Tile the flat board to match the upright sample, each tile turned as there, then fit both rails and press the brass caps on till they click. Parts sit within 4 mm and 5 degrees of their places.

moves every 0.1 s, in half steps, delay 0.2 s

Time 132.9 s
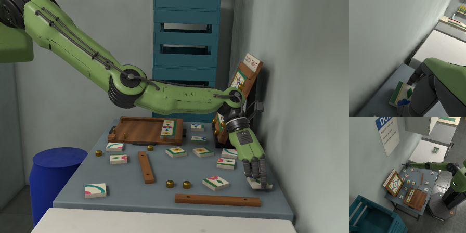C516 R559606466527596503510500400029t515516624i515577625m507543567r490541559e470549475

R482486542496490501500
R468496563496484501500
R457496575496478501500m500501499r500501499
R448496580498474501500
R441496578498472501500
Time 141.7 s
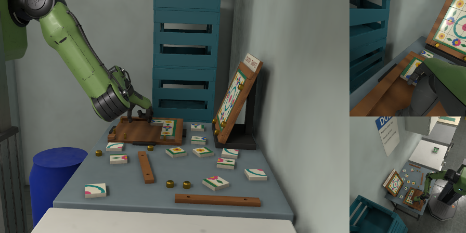C516 R467606594494596528599502514041t515508624i515584625m507543574r490540566e454567503

R497476501501502498500i500499500
R502478501501502498500
hold
hold
R499498502500500500500
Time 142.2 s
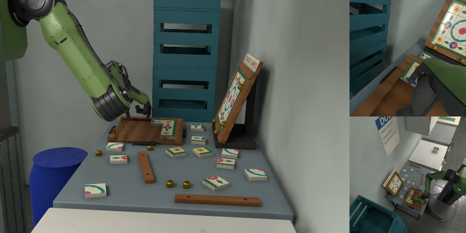C516 R465601594495596528599501514042t515508624i515586625m507543574r490540566e455567504

hold
hold
R498494499e501494498
R499484497e501482498
R501470498e501468498
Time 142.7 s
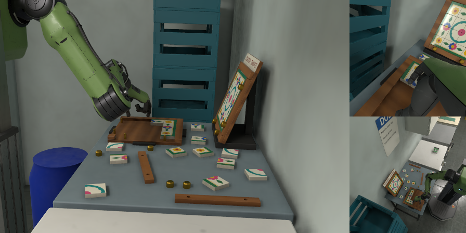C516 R465601594495596528599501514041t515508624i515585625m507543574r490540566e455567505

R500458500e502458501
R500446500e501454503
R500442500e503452503
R502444501e503450503
R502450501e502452501
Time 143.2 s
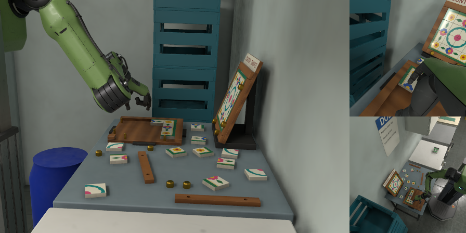C516 R465592594495596528599501514041t515508624i515585625m507543574r490540566e455559505

R501452498e503452499
R501452498e501452498
R501450498e502452501
R500452500e500452500
R500452500e500452500
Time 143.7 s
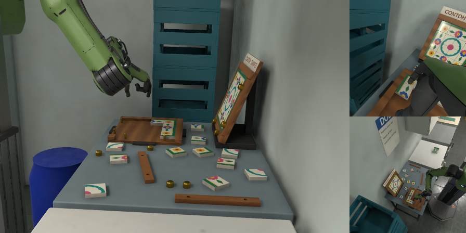C516 R465579594496596528599500513041t515508624i515585625m507543574r490540566e455547505

R500452500e500452500
R500450500e502452501
R500452500e500452500
R500456500e501452498
R503464499e497454497
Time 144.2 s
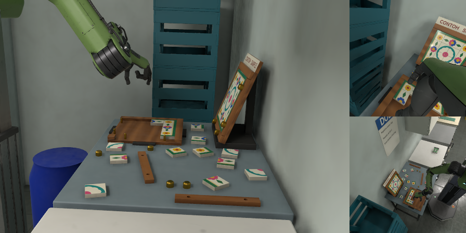C516 R465566594496596528599501513041t515508624i515585625m507543574r490540566e455534505

R500474500e499468497
Re498486499
hold
hold
R500498500 B500500498
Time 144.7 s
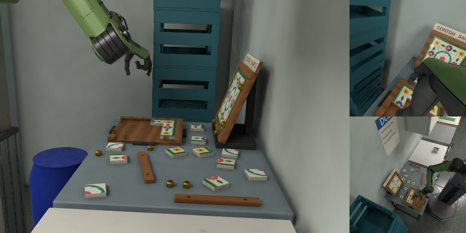C516 R465559594495596528599501514041t515508624i515585625m507543574r490540566e455525504

B500500489
B500500474
R501500498 B500500459
B500500446
R501500496 B500500436
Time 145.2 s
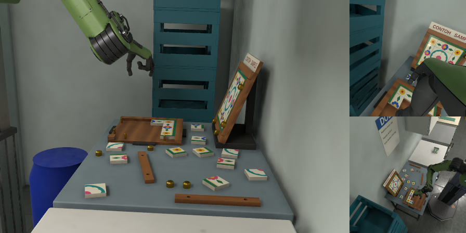C516 R469559589496596528600501509041t515508624i515585625m507543574r490540566e455525501

B500500427
B500500423
R500498500500502500500 B500500421
B500500423
B500500427
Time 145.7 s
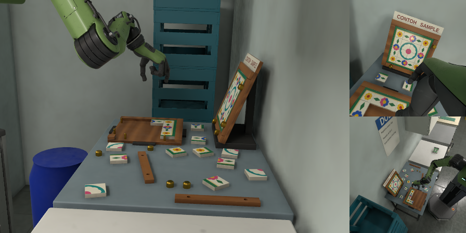C516 R485559560503596528599501485041t515508624i515585625m507543574r490540566e451525480

B500500435
B500500445
B500500457
B500500471
R498500502500498500500 B500500486
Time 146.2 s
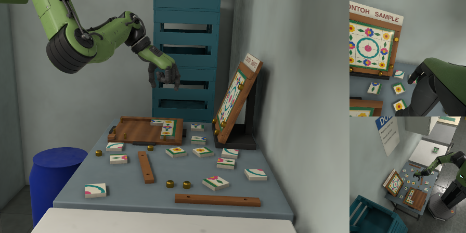C516 R493559530510596527592501462041t515508624i515585625m507543574r490540566e441525459

R499500504
R501498504
hold
hold
hold
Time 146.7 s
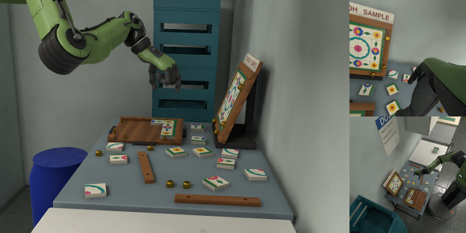C516 R494559526511596526591501459041t515508624i515585625m507543574r490540566e437525455

R490514478499508502500
R479530456498516507500
R468544436494522510500
R463548425494526510500
R460552419494530510500
